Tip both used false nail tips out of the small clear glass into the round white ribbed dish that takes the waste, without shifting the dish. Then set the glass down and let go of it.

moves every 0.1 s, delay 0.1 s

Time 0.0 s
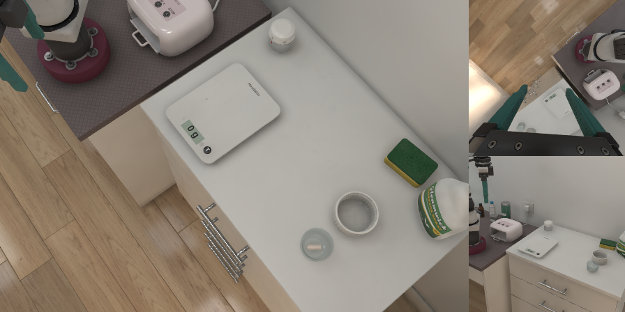C570 R425649342500600500513500599080

hold
R503502499501502499500
R507505498502505498500
R514510496504510495500
R523516493506516492500
R532522489509522490500
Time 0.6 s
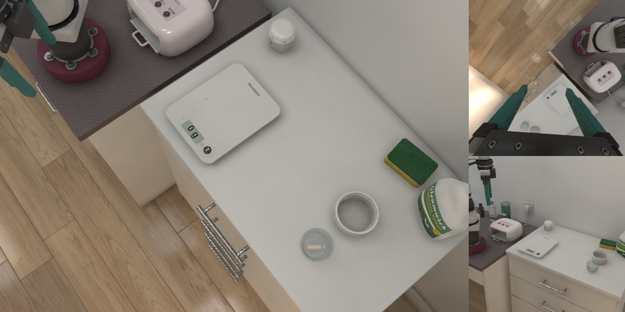C570 R431653341507600505527493596080

R540526487511527488500
R544527485513529488500
R545528484515531488500
R545527483515531488500
R545526483516531488500
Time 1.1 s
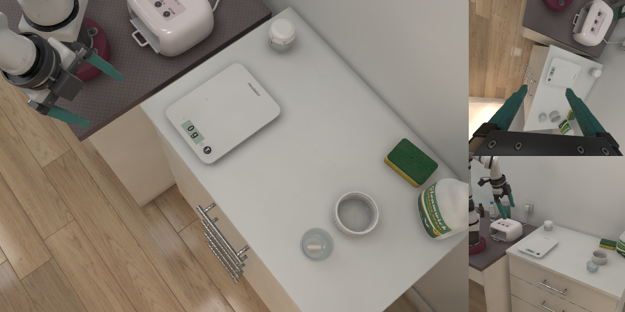C570 R451666333530594518564466569080

R544525483517531489500
R543525482517531489500
R543524481517530490500
R543524480518530491500
R542524480519530491500
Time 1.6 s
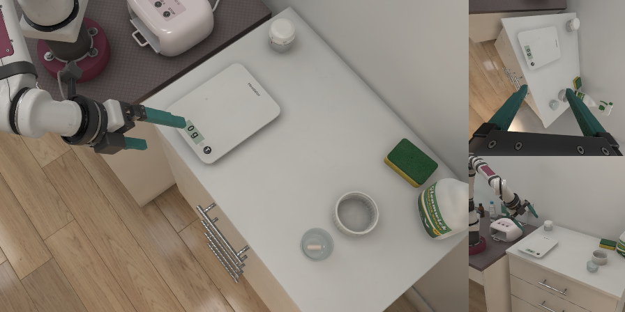C570 R474680324557579522579440513080

R541523480519530491500
R541523480520530492500
R540523479520530493500
R539523479520530493500
R538523479520530493500
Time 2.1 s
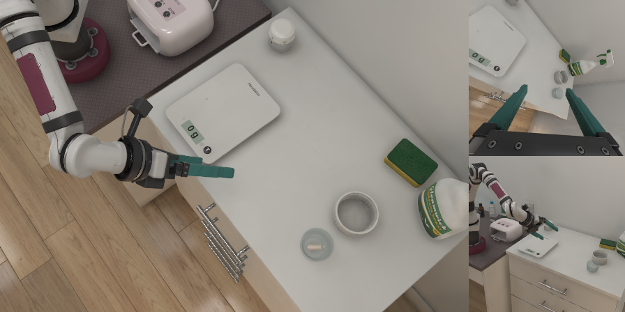C570 R497694312577562510557439445080

R538523479520530493500
R537523479520529493500
R535523479521529493500
R533523480521530493500
R532522481521530493500
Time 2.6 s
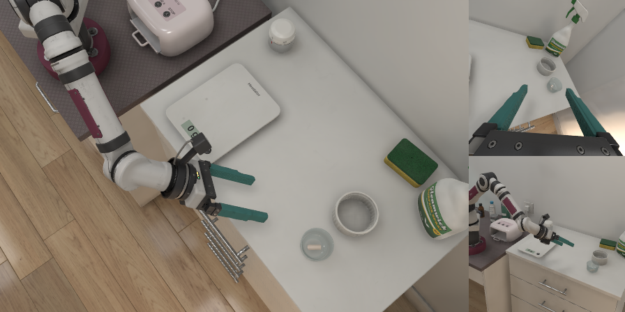C570 R515705302584553492516461409080

R531523482520529493500
R527520484518527494500
R522517487516523494500
R516512490512518495500
R511508493508512497500
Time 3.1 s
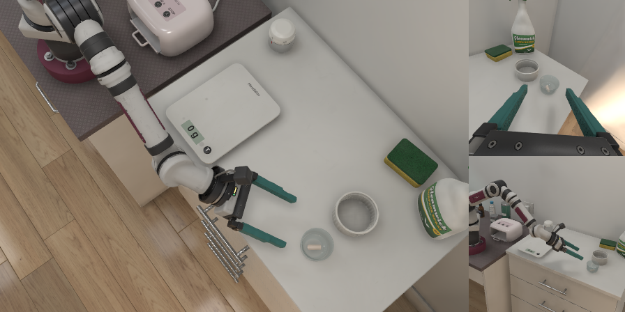C570 R529715294581550471469494405080

R506504497504506499500
hold
hold
R501501499
R504505498
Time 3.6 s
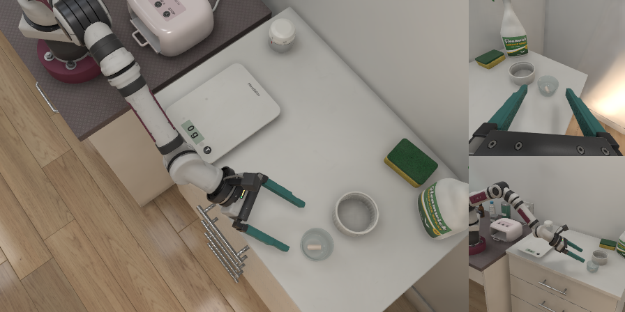C570 R531717293580550467462500408080

R508510496499501499500
R514516492
R519523490
R521524489500500500500
R521522489
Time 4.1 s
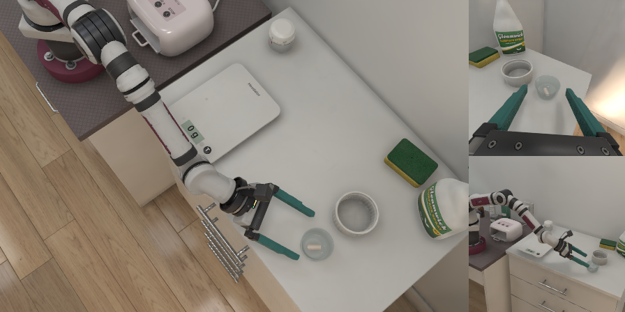C570 R538725289580550466461500408080

R519519490
R518516492
R514512494
R510509495500500500494
R507505496
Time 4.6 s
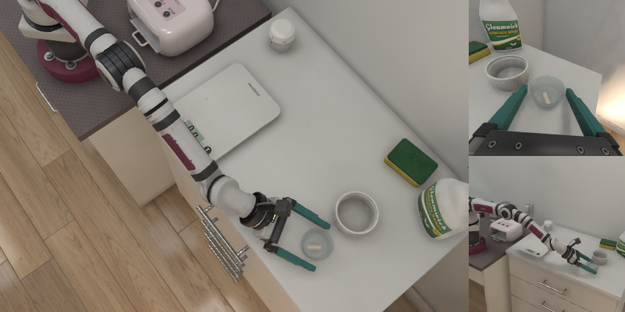C570 R546734285580550466461500408080

R504503497
R502501499499501499494
hold
R500500499500500500494
R500500499
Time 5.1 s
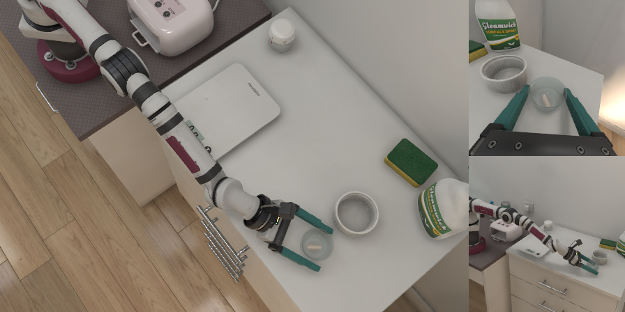C570 R548735284580549466461500408064

R500500500500500500494
hold
hold
R500494500
R500486500
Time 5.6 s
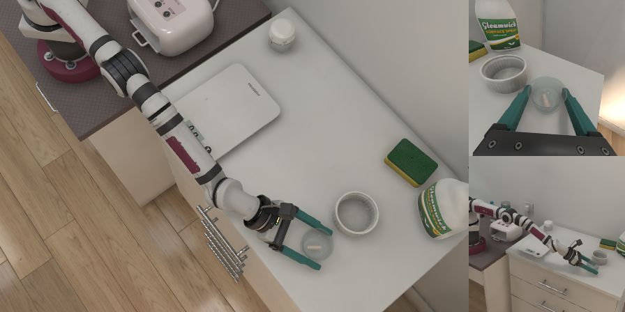C570 R548735284580549466461500408064

R501475501
R504464505500499500500
R515463520500496501500
R525469534501494501500
R529481537501495500500
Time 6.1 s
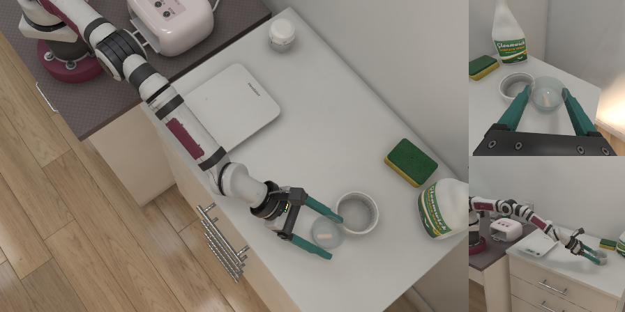C570 R552720290581550469464499407064

R527491533501497499500
R520497524502498498500
R513499515502499498500
R506500506
hold
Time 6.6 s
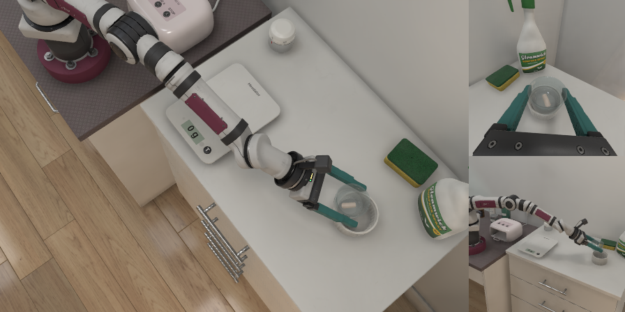C570 R563716303583549473468503405064

hold
R500500500
hold
R502500501503502498500
R504499503507503496500
R508498504512506492500
R512497505518509488500
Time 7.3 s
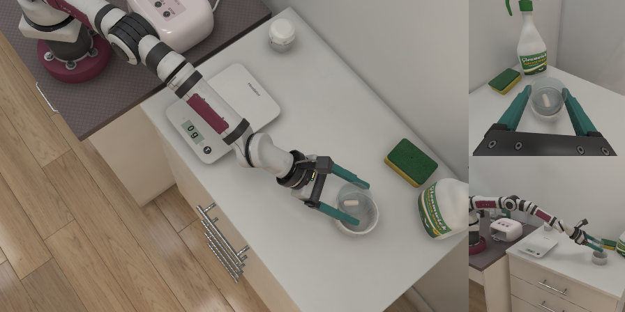C570 R565716304585547474464514408064

R515497507524511484500
R516498508529513482500
R516498507531514481500
R515499506532514481500
R513499504532514481500
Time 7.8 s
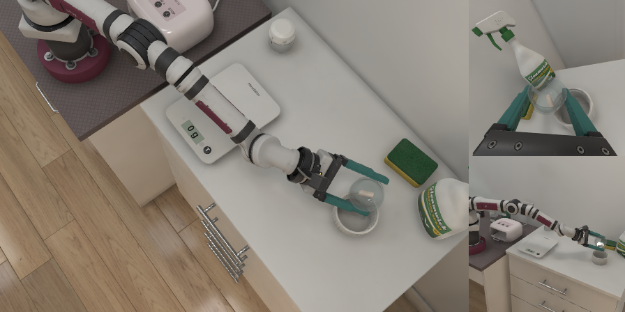C570 R572715307591533474458563435064

R511499501532514481500
R506499497532513482500
R503497494532512482500
R500498492531511483500
R498499492528510484500
